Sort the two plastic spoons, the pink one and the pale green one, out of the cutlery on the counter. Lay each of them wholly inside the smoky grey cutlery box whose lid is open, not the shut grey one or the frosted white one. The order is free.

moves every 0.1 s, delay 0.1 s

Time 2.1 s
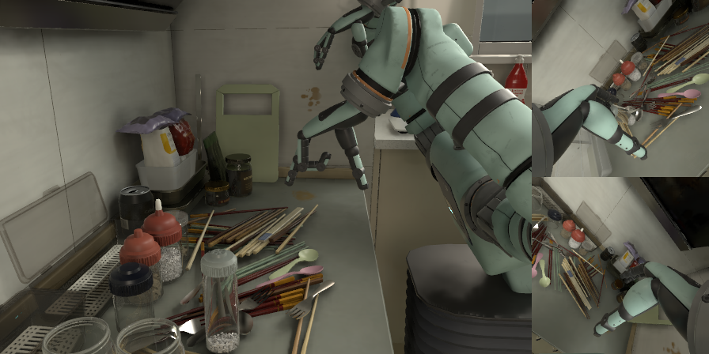C517 R541513487500600500401500515080t513490603i518589604m503590605e569503550 L521548398503600501595497469061t513511603i513411604m505463563e580547345

L496512511501510499500e492508500
L496512513501510499500e491508500
L496512514502511499500e491507501
L495512515502511500500e490506502
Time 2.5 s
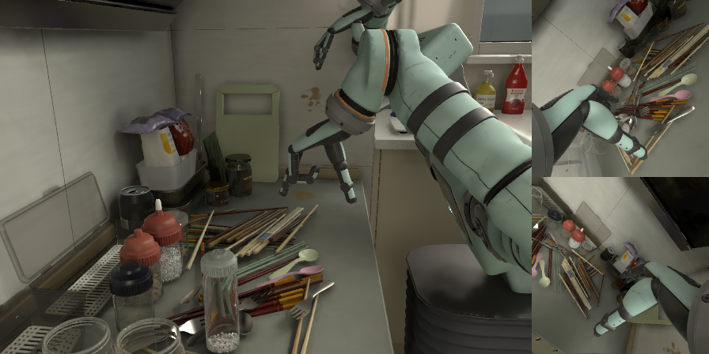C517 R541513487500600500401500515080t513490603i518589604m503590605e569503550 L518554403505600502589496454061t513511603i513411604m505463563e577551346

L495511516502512500500e488507502
L495510518502512500500e487505503
L495510520501512500500e486503504
L496509520501512501500e487500505
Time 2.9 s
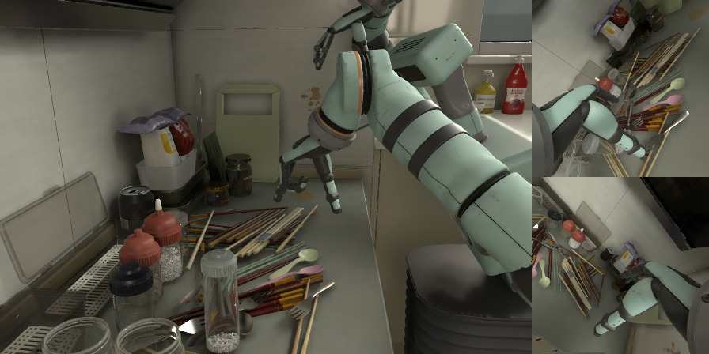C517 R541514487500600500401500515080t513490603i518589604m503590605e570503550 L515559410506600503579497439061t513511603i513411604m505463563e571553347

L497507520501512501500e487500505
L498506520501512501500e486499506
L498505520501512501500e486499506
L499505519501511502500e487497507
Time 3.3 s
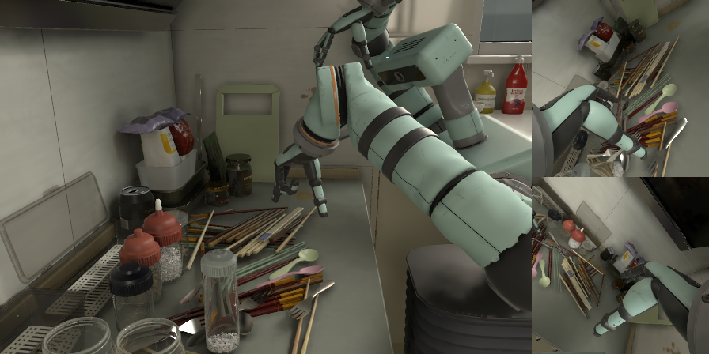C517 R541514487500600500401500515080t513490603i518589604m503590605e570503550 L513563419506600502566498425061t513511603i513411604m505463563e566551349

L500504518500510502500e489498505
L501502517500510502500e490497505
L501502516500509502500e490496506
L501501514500508502500e491497505
